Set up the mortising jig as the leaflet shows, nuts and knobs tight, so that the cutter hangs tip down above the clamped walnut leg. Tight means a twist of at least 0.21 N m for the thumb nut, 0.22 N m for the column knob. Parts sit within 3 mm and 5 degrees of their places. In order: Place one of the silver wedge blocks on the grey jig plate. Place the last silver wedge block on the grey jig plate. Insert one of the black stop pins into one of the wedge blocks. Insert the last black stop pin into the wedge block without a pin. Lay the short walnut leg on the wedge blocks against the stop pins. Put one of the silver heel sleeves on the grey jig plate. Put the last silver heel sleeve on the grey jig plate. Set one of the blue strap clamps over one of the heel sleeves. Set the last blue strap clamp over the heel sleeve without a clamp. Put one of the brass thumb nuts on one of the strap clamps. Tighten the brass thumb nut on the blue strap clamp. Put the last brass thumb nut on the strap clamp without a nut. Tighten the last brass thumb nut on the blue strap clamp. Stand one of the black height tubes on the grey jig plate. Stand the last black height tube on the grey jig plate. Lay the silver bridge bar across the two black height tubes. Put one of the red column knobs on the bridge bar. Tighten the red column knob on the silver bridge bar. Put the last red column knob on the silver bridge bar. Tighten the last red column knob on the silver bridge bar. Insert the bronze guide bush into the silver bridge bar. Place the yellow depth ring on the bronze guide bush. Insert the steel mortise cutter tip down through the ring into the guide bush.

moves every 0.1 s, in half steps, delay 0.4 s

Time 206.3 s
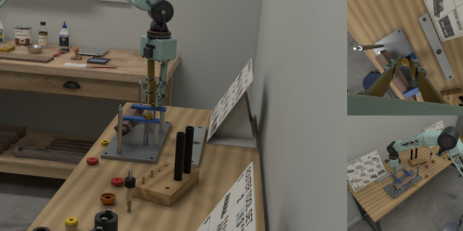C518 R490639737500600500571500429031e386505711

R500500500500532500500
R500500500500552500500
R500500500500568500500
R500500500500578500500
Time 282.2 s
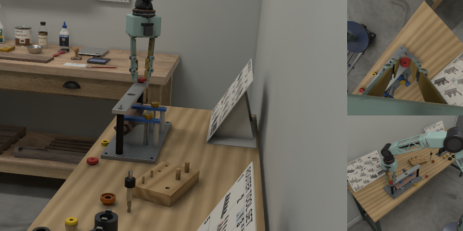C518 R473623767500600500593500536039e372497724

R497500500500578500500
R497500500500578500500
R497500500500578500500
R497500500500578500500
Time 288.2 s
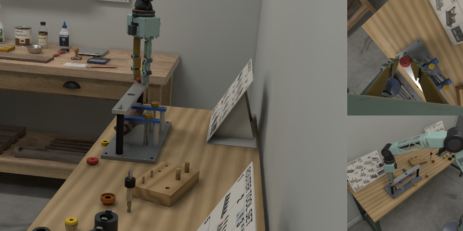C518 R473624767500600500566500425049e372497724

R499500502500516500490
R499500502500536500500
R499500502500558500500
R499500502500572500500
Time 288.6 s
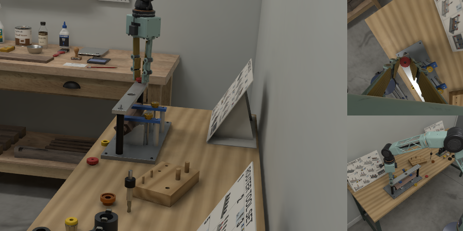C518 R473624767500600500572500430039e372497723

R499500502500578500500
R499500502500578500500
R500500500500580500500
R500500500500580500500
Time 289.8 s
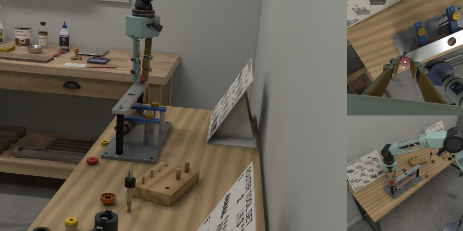C518 R473624767500600499438500422039e372497724

R499500502500554500500
R498500499500532500500
R498500499500512500500
hold
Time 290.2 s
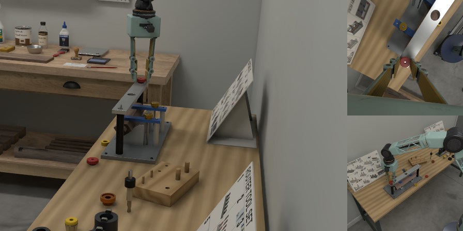C518 R473624767500600500403500477039e372497724

hold
R498500499500528500500
R498500499500552500500
R497500500500538500500
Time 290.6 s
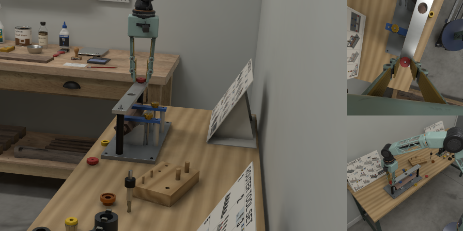C518 R473624767500600500400500496039e372497724

hold
hold
R500500500500528500500
R499500502500550500500
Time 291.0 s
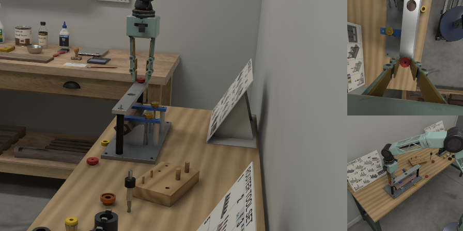C518 R473624767500600500402500519038e372497724

R498500499500538500500
hold
hold
hold
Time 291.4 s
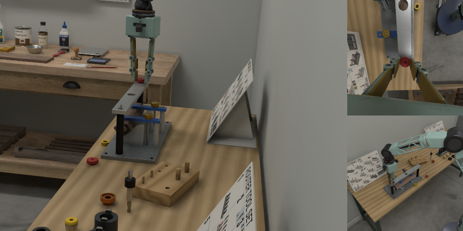C518 R474624767501600500406501534038e372497724

R498500499499502502514
R498500499499502502513
hold
hold
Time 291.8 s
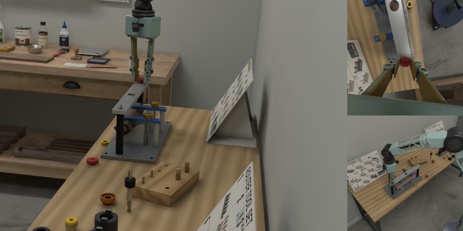C518 R474624768501600500410501544038e371497724

R500492500
R500480500
R498470496500496500500
R496468489500492500500
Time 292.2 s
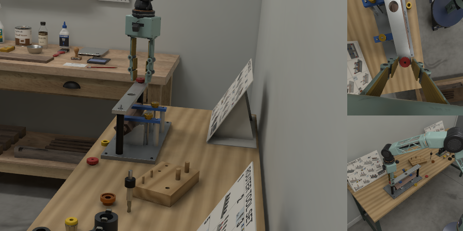C518 R473624767500600500410501545051e372497724

R492474472502480501507
R486486452502464501500
R480496434499450502500
R476496420499440502500
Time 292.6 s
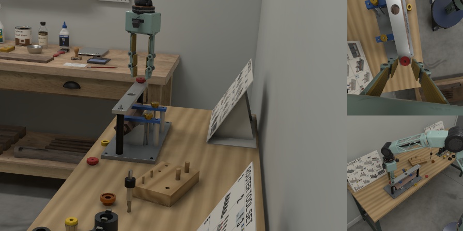C518 R473619767501600500410501543051e371496723

R474498410499434502500
R472496406500434500500
R472496409499432502500
R474498410497432500500
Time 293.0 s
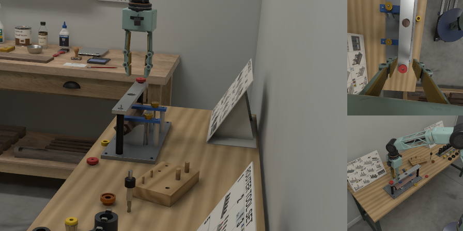C518 R470616755500600500401500513058e366492717

R475498411496434502500
R474496410496436502500
R475498411496436502500
R474498413497436500500
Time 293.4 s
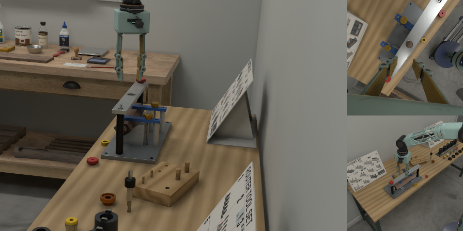C518 R464616735501600501408501462058e359486707

R476498414497436500500
R474498413496436502500
R476498414496436502500
R474498413496436502500
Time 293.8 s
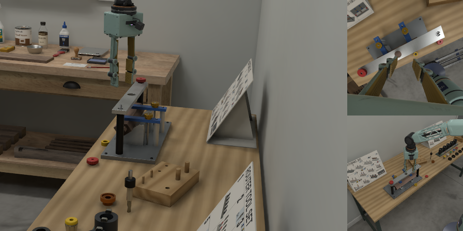C518 R458616715501600501438501422058e353482698

R475496411494436500500
R477498413494436500500
R476500414496436502500
R474506413496436502500
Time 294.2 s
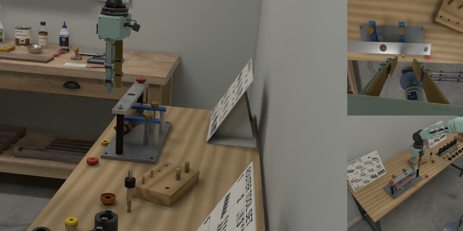C518 R452615696500600502483502401058e347479690

R476518414497436500500
R478538421497442500500
R480562431496448502500
R487586450494464500500
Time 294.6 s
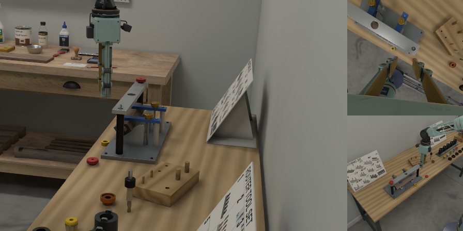C518 R447615677500600501533501405058e342477683

R492606469494480500500
R496614489496490499500
R500612497
R500592500
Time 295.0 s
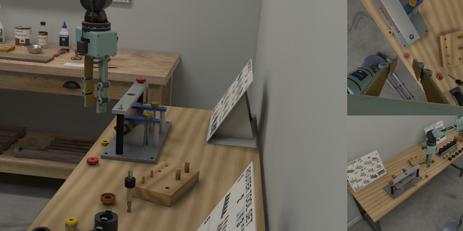C518 R442625660500600502569501428058e343477676

R502574501
R499550502
R502530501
R500512500
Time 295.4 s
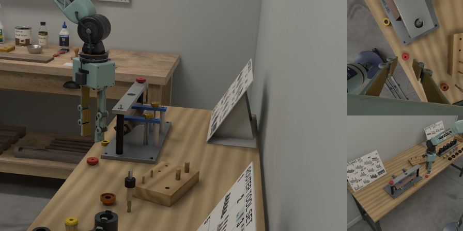C518 R441650657499600501574501433058e356483672

R500504500500500500500
hold
hold
R500510500
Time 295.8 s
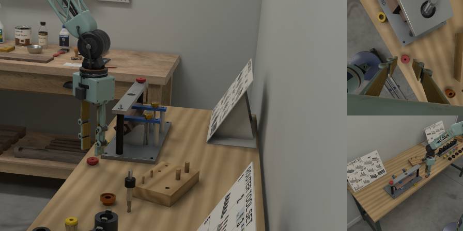C518 R441659657500600500574500432058e363487671

R500522500
R502534501
R499538502
R500532500
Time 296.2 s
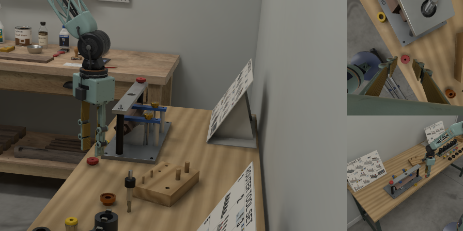C518 R441660657500600500574500432058e363487671

R500520500
hold
hold
R500500500
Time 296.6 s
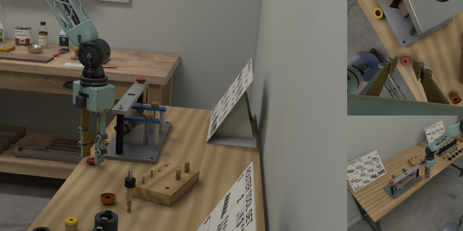C518 R441667658500600500574500432058e368490671

R500500500500500500460
R500500500500500500460
R500500500500500500460
hold
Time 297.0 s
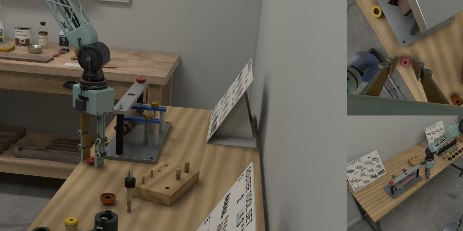C518 R441669658500600500574500432058e370491670

R500500500500500500460
R500500500500500500490
R500500500500500500490
R500500500500500500490
hold
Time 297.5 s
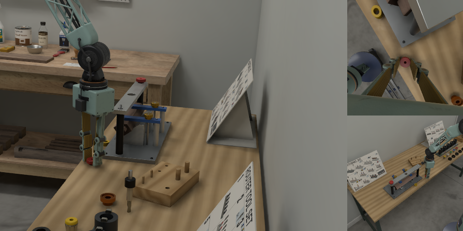C518 R441669658500600500574500432039e370491670

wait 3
R500488500
R500472500
R500444500
R500422500
R500400500
R502392501
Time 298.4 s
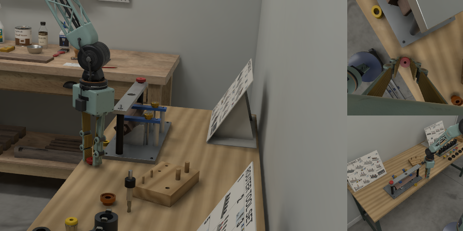C518 R441668657500600500574500432038e369491670

R503396503500490503500
R508408506500478503500
R515420513500462503500
R521430518500446503500
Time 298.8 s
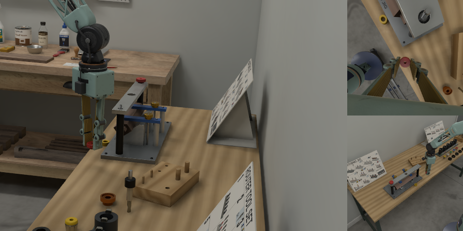C518 R441651657501600500574499432038e358484672

R524442521499436502500
R524454521500432500500
R523464522502432501500
R526470522502432501500
